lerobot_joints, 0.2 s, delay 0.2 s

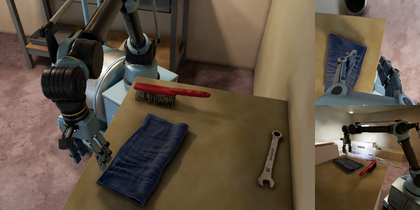R joints 60 32 91 7 89 14, 690 -691 974, 10 4 -99, -95 -28 -11, 72. Camera 1170 -993 1640, -47 58 -66, 78 63 0
{"j1.pos": 60.1, "j2.pos": 32.3, "j3.pos": 91.1, "j4.pos": 6.8, "j5.pos": 88.6, "j6.pos": 13.5, "grip.pos": 60}

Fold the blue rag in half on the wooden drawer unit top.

{"j1.pos": 61.3, "j2.pos": 24.8, "j3.pos": 87.2, "j4.pos": 6.9, "j5.pos": 88.3, "j6.pos": 12.2, "grip.pos": 83}
